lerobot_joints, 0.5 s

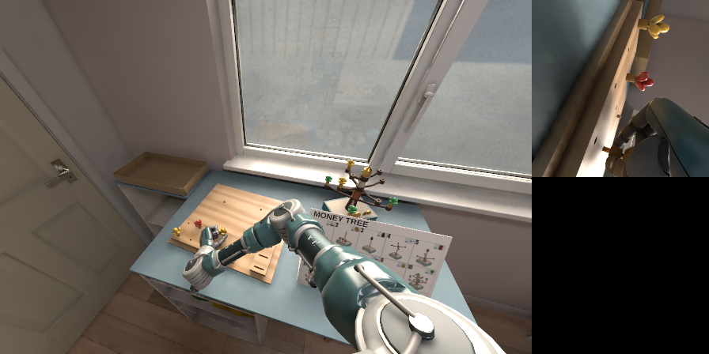R joints 60 18 -108 83 -3 -92 52, 580 -94 947, 33 -80 -50, 93 36 4, 4, tips 16 33 125, 16 58 126, 6 45 64, -10 43 57, -22 41 52. Torso joints 885. Base. Head -30 40. Camera 128 -45 1616, 66 -38 -64, -50 -87 0
{"j1.pos": 59.6, "j2.pos": 17.5, "j3.pos": -108.0, "j4.pos": 83.1, "j5.pos": -2.9, "j6.pos": -92.1, "j7.pos": 52.0, "grip.pos": 4, "thumb_x.pos": 15.8, "thumb_y.pos": 32.8, "thumb_z.pos": 124.8, "index_x.pos": 15.8, "index_y.pos": 58.1, "index_z.pos": 125.5, "middle_x.pos": 6.1, "middle_y.pos": 44.7, "middle_z.pos": 64.0, "ring_x.pos": -10.5, "ring_y.pos": 42.7, "ring_z.pos": 57.2, "little_x.pos": -22.2, "little_y.pos": 41.0, "little_z.pos": 52.0, "t1.pos": 884.6, "forward.pos": 0.0, "left.pos": 0.0, "turn_left.pos": 0.0, "pan.pos": -30.0, "tilt.pos": 39.9}

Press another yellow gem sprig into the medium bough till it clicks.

{"j1.pos": 59.2, "j2.pos": 17.1, "j3.pos": -107.9, "j4.pos": 81.9, "j5.pos": -2.5, "j6.pos": -91.3, "j7.pos": 51.4, "grip.pos": 0, "thumb_x.pos": 16.6, "thumb_y.pos": 39.7, "thumb_z.pos": 123.4, "index_x.pos": 16.8, "index_y.pos": 50.8, "index_z.pos": 123.4, "middle_x.pos": 6.0, "middle_y.pos": 44.8, "middle_z.pos": 64.2, "ring_x.pos": -10.5, "ring_y.pos": 42.8, "ring_z.pos": 57.2, "little_x.pos": -21.9, "little_y.pos": 40.9, "little_z.pos": 52.0, "t1.pos": 884.6, "forward.pos": 0.0, "left.pos": 0.1, "turn_left.pos": 0.0, "pan.pos": -30.0, "tilt.pos": 39.9}
